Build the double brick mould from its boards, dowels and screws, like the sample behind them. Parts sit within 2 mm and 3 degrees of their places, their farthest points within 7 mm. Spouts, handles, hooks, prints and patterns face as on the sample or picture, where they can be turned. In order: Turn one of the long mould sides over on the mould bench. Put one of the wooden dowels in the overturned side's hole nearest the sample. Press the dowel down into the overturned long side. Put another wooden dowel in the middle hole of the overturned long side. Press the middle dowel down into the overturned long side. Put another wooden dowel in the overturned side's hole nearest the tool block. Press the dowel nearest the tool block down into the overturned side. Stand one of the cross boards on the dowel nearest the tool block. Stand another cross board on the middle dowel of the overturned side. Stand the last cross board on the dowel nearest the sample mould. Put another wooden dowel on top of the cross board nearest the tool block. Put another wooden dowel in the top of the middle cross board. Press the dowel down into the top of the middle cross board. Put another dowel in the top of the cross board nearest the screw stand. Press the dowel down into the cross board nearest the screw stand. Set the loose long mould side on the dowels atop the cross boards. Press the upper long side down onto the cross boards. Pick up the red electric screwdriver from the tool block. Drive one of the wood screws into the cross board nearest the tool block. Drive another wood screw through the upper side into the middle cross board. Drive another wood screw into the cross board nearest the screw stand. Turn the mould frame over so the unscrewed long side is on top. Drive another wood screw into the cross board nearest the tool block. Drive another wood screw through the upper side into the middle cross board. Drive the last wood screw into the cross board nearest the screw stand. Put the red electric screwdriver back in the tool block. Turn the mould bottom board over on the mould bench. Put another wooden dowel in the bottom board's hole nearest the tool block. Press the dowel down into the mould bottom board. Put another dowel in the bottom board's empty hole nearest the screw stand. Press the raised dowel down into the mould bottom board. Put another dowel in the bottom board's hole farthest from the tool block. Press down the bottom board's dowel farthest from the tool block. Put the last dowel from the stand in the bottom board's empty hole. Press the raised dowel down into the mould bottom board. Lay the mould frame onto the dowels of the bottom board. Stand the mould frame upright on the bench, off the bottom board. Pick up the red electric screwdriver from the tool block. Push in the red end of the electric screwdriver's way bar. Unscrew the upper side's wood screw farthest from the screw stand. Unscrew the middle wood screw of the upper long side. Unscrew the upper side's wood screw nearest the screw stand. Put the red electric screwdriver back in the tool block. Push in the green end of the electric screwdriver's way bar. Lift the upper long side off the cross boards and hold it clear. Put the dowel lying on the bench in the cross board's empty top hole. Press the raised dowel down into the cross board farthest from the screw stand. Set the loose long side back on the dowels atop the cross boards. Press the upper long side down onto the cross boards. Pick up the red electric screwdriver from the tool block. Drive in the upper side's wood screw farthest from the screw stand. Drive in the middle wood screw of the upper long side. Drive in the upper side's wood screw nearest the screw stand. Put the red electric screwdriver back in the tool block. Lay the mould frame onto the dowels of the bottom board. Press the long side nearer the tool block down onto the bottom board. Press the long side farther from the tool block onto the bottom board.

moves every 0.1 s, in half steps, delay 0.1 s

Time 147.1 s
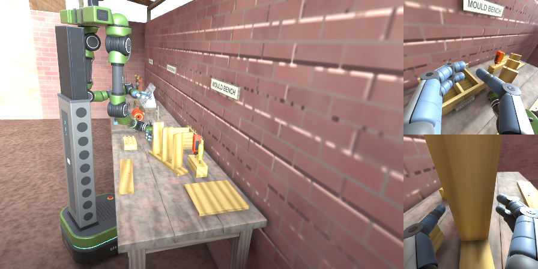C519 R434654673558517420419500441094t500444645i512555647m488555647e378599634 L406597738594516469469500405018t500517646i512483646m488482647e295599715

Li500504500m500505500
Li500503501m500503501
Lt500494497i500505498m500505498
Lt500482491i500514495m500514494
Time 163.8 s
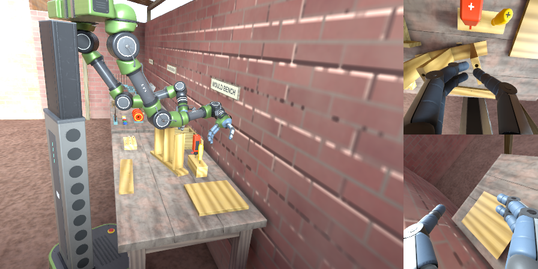C519 R531608557484558420416535541094t500444645i512555647m488555647e450588565 L477618623500600500532500405008t500513645i512488647m488488647e388585630

L496524500
L496524500
L498522500
L498516500
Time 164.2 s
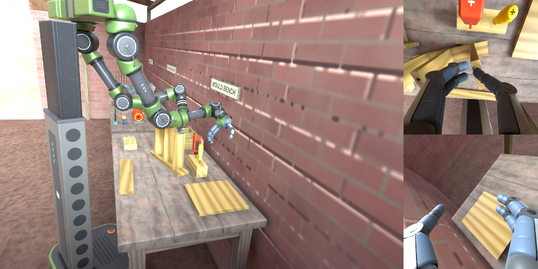C519 R531608557484558420416535541094t500444645i512555647m488555647e450588565 L477622623500600500532500405007t500512645i512488647m488488647e387585630

L496510500
L496498502t500503502
L496484502
L498464502t500504502
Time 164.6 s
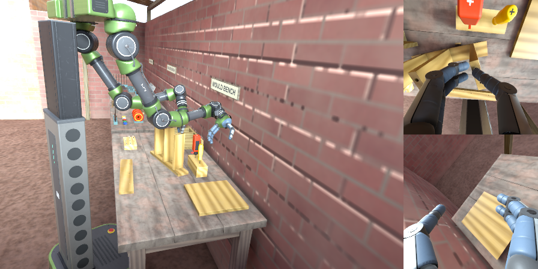C519 R530608557484558420416535541094t500444645i512555647m488555647e450588565 L477622623500600500532500405007t500512645i512488647m488488647e387585630

L498448500t500502501
L496454500t500500499
Lt500499499
hold
